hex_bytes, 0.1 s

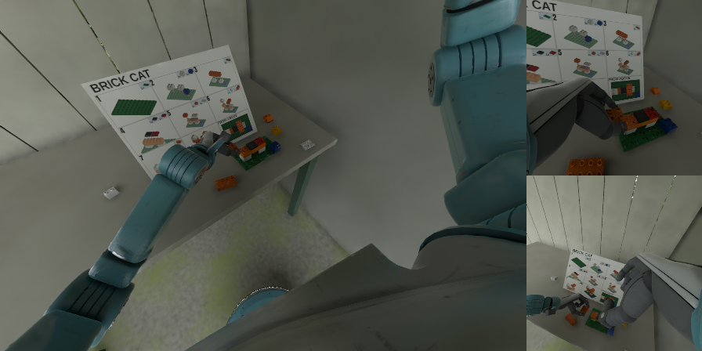R 53 45 401, -44 85 -30, -59 -3 81, 27, tips 16 18 106, 16 76 108, 6 44 74. L -94 392 385, 58 69 43, 61 -2 -80, 15, tips 15 -26 124, 16 -66 125, 7 -45 63. Base. Camera 486, 0 81 58, 100 0 0

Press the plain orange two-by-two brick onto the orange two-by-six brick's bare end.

800800800800800800B738008008008008008008008008008187EF878800800800FF2800800800800800800800800800800800800
